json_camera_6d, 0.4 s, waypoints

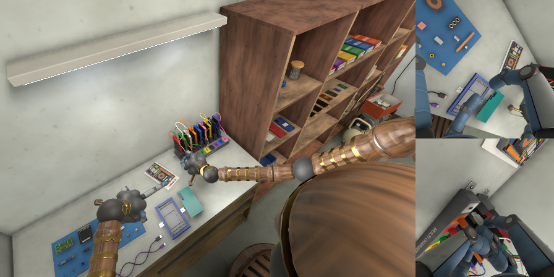R -125 113 1167, -50 -21 84, -28 -87 -39, 0, tips 0 33 117, 10 0 176, 0 -8 151, -10 0 176. L -314 291 871, -7 22 97, -58 -80 14, 30, tips 0 25 163, 146 0 158, 0 -25 163, -146 0 157. Base. Camera 1020, -3 -67 -74
{"right": {"position": [-0.125, 0.113, 1.167], "rotation": [-0.816, 0.436, -0.380, -0.285, -0.875, -0.392], "gripper": 0.000, "thumb": [0.000, 0.033, 0.117], "index": [0.010, 0.000, 0.176], "middle": [0.000, -0.008, 0.151], "ring": [-0.010, 0.000, 0.176]}, "left": {"position": [-0.314, 0.291, 0.871], "rotation": [-0.809, 0.557, -0.188, -0.584, -0.799, 0.142], "gripper": 0.030, "thumb": [0.000, 0.025, 0.163], "index": [0.146, 0.000, 0.158], "middle": [0.000, -0.025, 0.163], "ring": [-0.146, 0.000, 0.157]}, "base": [0.000, 0.000, 0.000]}

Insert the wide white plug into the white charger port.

{"right": {"position": [-0.125, 0.123, 1.179], "rotation": [-0.840, 0.399, -0.367, -0.246, -0.884, -0.397], "gripper": 0.000, "thumb": [0.000, 0.035, 0.122], "index": [-0.009, -0.001, 0.164], "middle": [0.000, -0.021, 0.139], "ring": [0.008, 0.000, 0.165]}, "left": {"position": [-0.315, 0.291, 0.871], "rotation": [-0.809, 0.558, -0.187, -0.584, -0.799, 0.142], "gripper": 0.030, "thumb": [0.000, 0.025, 0.163], "index": [0.146, 0.000, 0.157], "middle": [0.000, -0.025, 0.162], "ring": [-0.145, 0.000, 0.158]}, "base": [0.000, 0.000, 0.000]}
